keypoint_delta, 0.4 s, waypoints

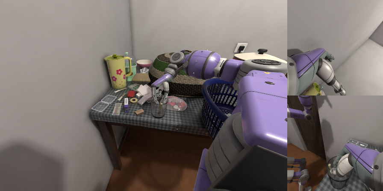R 81 313 397, 6 84 -53, -100 1 -9, 5, tips 15 32 125, 15 61 126, 6 44 71, -10 40 63. L -232 -118 176, 64 -16 75, 76 31 -58, 96, tips 15 12 123, 21 -106 124, 4 -106 125, -13 -107 122. Camera 408, 0 57 82, 100 0 0

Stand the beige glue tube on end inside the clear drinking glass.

R500498501504500499495500499t500500500i500500500m500500503r500500503 L500500500
